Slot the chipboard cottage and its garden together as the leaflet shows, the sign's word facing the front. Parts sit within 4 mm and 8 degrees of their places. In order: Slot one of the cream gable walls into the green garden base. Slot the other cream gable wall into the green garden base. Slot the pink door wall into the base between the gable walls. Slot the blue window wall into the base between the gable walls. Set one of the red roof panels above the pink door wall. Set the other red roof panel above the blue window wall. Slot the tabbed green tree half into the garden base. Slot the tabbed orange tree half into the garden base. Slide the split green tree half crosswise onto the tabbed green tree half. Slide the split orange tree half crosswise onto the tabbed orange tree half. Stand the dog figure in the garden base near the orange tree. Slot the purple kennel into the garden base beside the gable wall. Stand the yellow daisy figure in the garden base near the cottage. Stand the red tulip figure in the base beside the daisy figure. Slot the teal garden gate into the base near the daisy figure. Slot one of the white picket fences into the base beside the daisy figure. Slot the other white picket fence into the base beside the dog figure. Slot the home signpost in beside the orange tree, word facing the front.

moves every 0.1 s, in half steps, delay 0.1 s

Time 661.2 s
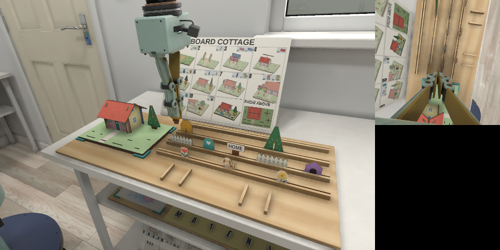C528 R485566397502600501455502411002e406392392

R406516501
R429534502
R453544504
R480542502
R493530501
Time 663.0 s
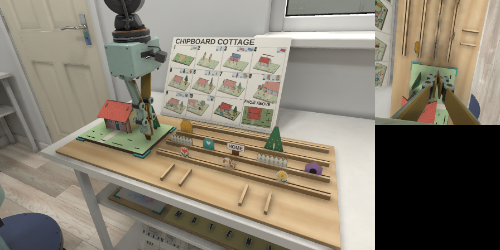C528 R463578397500600500455500411002e405391393

R500504500
R502508501
R502510501
R500508500
hold
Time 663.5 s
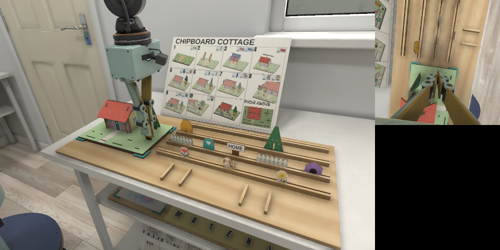C528 R463580397499600500455500411002e407392393

R500502500
hold
hold
R500500500
hold
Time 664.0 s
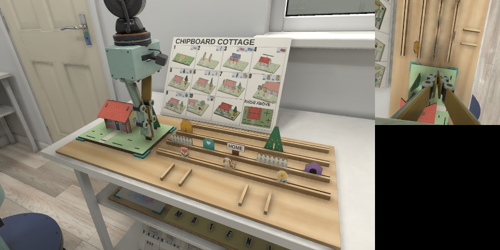C528 R463580397500600500455500411002e407392393

hold
hold
R500500500500500500510
R500500500500500500503
R500496500
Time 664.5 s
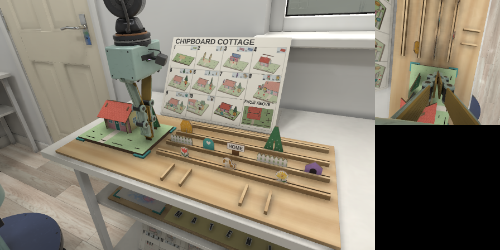C528 R463580397499600500455500411008e407392393

R500482500
R500460500
R500434500
R510420498500500500520
R534424491
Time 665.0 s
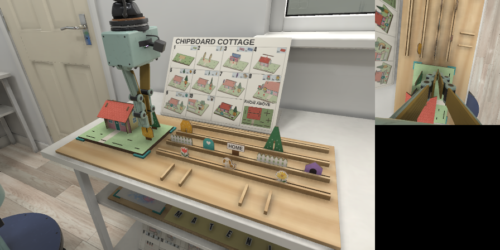C528 R463570397500600500455500411008e401387393

R565442485
R590466478
R607482474
R615496471
R615502471
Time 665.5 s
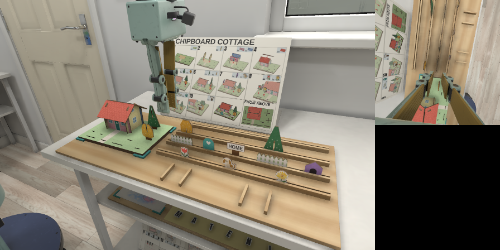C528 R484558392499600501455500411028e401387390

R615506471
R615510471
R613512470
R612512472
R612512472
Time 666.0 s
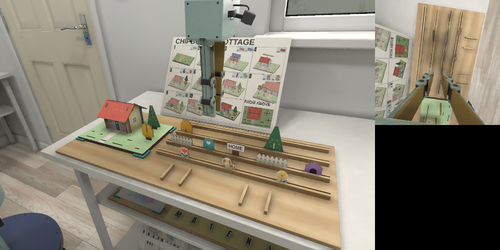C528 R513559385497600501455500411028e418403385

R615514471
R616516469
R611514469
R605514473
R591514476
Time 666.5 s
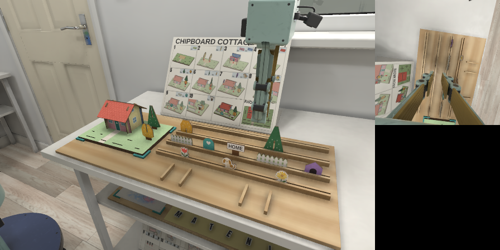C528 R540561378497600501455499411028e436426381

R564516482
R537512490
R517508496
hold
hold
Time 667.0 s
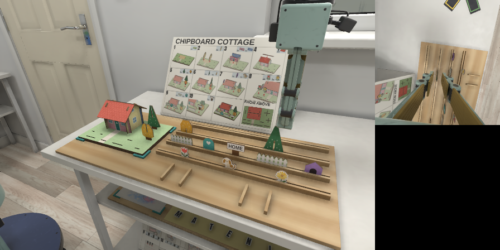C528 R554564374498600501455500411028e444441379

hold
R500500500
hold
hold
R500512500
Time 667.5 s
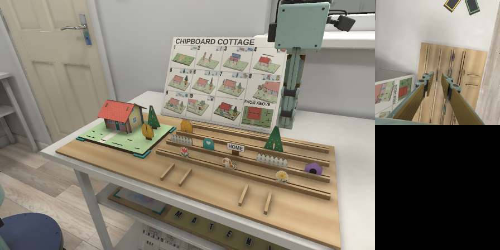C528 R554564374500600500455500411028e443439379

R500524500
R500544500
R500554500
R500556500
R500548500
